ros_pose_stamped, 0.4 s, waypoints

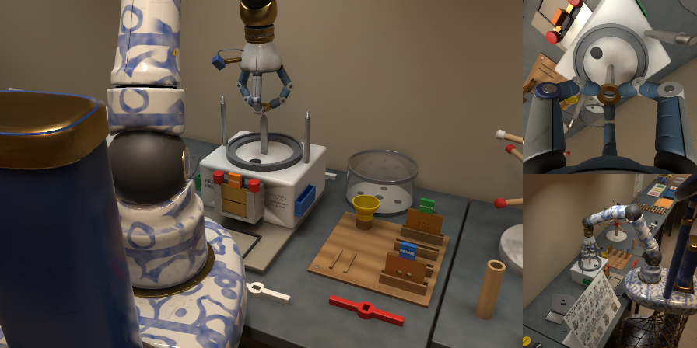R 502 -58 241, -1 -3 -100, 100 2 -1, 29, tips 0 -24 132, 19 10 131, -19 10 132. Base. Camera -508 -294 654, 85 20 -48, 23 -97 -2
pose: {position: {x: 0.5024, y: -0.0579, z: 0.2412}, orientation: {x: 0.698, y: 0.716, z: -0.014, w: 0.010}}
gripper: {position: 0.0286}
thumb: {thumb_x: 0.0000, thumb_y: -0.0238, thumb_z: 0.1324}
index: {index_x: 0.0189, index_y: 0.0100, index_z: 0.1314}
middle: {middle_x: -0.0192, middle_y: 0.0101, middle_z: 0.1322}
base: {forward: 0.0000, left: 0.0000, turn_left: 0.000}

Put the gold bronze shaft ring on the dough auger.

pose: {position: {x: 0.5027, y: -0.0591, z: 0.1983}, orientation: {x: 0.698, y: 0.716, z: -0.013, w: 0.000}}
gripper: {position: 0.0140}
thumb: {thumb_x: 0.0000, thumb_y: -0.0211, thumb_z: 0.1309}
index: {index_x: 0.0149, index_y: 0.0076, index_z: 0.1295}
middle: {middle_x: -0.0151, middle_y: 0.0079, middle_z: 0.1301}
base: {forward: 0.0002, left: -0.0001, turn_left: 0.000}
